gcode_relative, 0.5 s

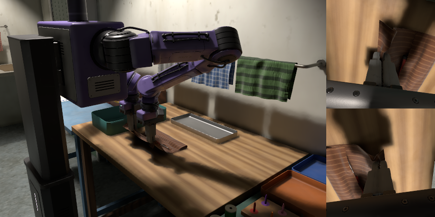R 253 -109 71, 0 0 -100, -100 1 0, 3. L 264 41 71, 0 0 -100, 100 -1 0, 7. Base. Camera -330 -939 536, 58 75 -32, 79 -62 -1

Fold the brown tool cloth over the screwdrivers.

T1 G91 G1 X19.6 Y0.0 Z27.0 A0.0 B0.0 C0.0 S3.6
T2 G91 G1 X19.3 Y0.3 Z26.9 A0.0 B0.0 C0.0 S5.1
